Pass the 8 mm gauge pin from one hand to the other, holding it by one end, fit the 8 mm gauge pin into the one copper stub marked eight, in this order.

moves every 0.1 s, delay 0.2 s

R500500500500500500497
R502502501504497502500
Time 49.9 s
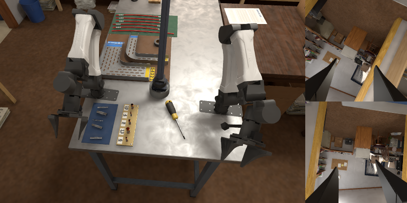C553 R421672336492543410596528505075 L568674313467546417593529479075

R504506503509492506495
R506508505515487510500
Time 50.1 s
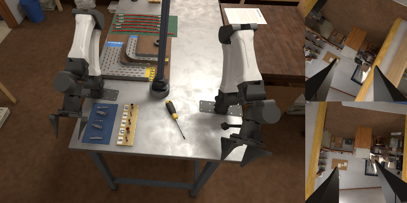C553 R420672336492543410596528505072 L568674313467546417593529479075

R508508506520483513496
R510506507522479515500
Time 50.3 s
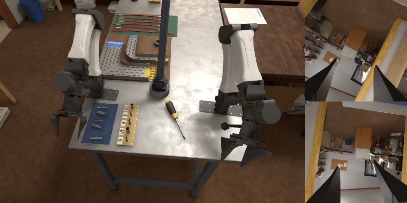C553 R421673336493545411595529507068 L568674313467546417593529479075

R511505508522477516496
R512506510523475516500
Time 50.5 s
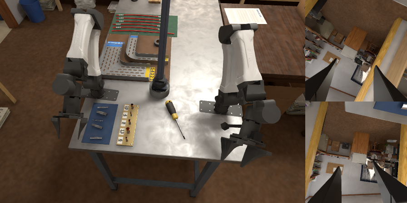C553 R421674336495551414593533514064 L568674313467546417593529479075

R511508512523475515497
R511508513523474514500
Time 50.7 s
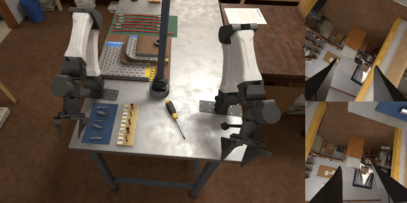C553 R422674336499557418590537524060 L568674313467546417593529479075

R511507512523474513496
R511506512522473512500
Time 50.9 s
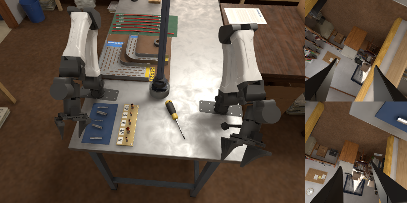C553 R423675337502564424584540536057 L568674313467546417593529479075

R511505512521473511496
R511504513521472510500
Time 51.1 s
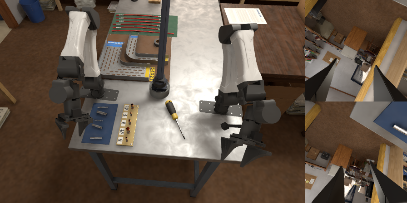C553 R424675338505571430578541547053 L568674313467546417593529479075

R511504513520471509496
R511504513520471508500
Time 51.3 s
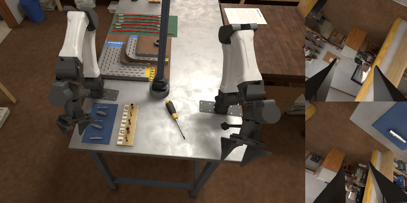C553 R425676339508577437571540558049 L568674313467546417593529479075

R511504513520470506496
R511505513519470505500 L499502504502499500500
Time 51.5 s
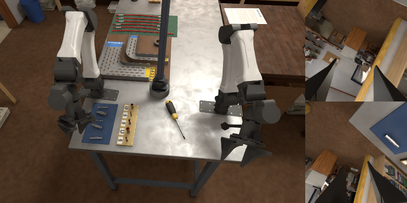C553 R426676340511582444563538568045 L568674313467546417593529479075

R512505513519469504496 L497505511504497501496
R512504513518469503500 L489505519506497502500
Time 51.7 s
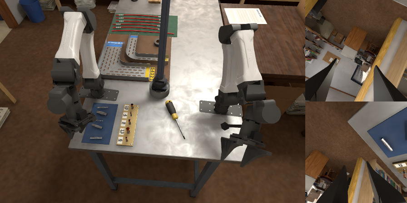C553 R427677341514586452555534577041 L568674313467546417593529479075

R512504513518469502495 L479502526506498502495
R512503512518468500500 L465498534506501503500
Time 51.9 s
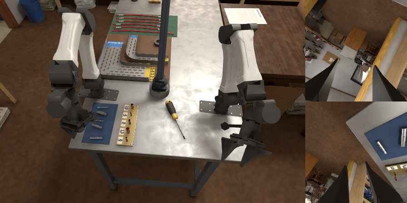C553 R427678342517590460545529585037 L568674313467546417593529479071

R512503512517468499496 L454496539505504503495
R512503506515470498500 L446489542503506504500
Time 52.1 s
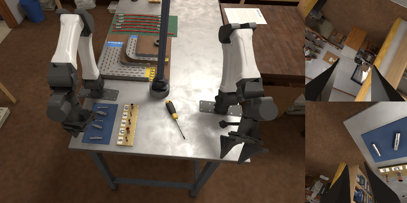C553 R428678343520593469535523591032 L565672315466545417593529478066

R511504499511473498497 L442479541500507506495
R513510498507478498500 L441474542499507507500
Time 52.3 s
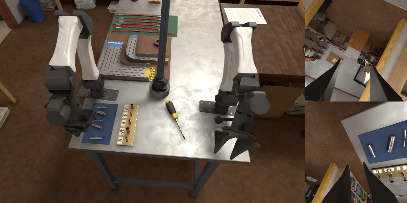C553 R429679344523595478524517596028 L558670319462544419592530474061

R516519503502484498500 L441473542499506508497
R518526509 L443475538499505508500
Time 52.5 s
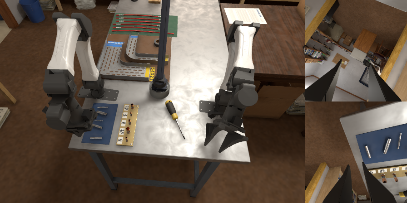C553 R430680344525596486513511598025 L548667325455542421589532467056

R518530514501492498500 L445479532500505507500
R514533516503495498500 L455483524500503505500
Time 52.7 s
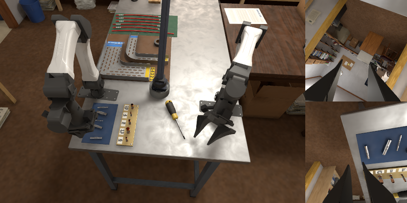C553 R432681343526596489506510599025 L539664332448541425585534460053

R510528512504497498500 L466487516500502504500
R507521505502498498500 L477488508499500503500
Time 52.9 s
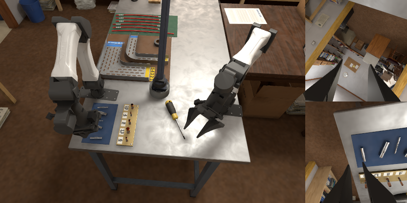C553 R434686347527596493503506600025 L530662338442539428581536455053

L487488501
R505512501502499499500
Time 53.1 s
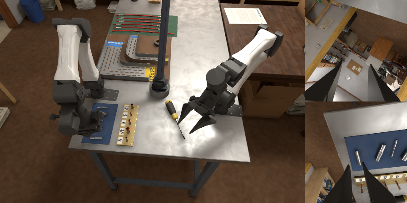C553 R435690349527596495502504600025 L525662341440540431580537453053

hold
hold
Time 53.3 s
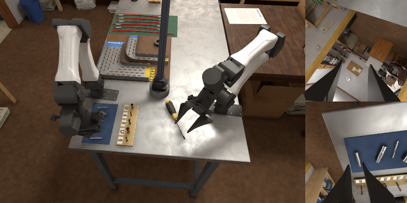C553 R435691349528596495502504600025 L524663342440541431580537452053

hold
R503506501501499499500
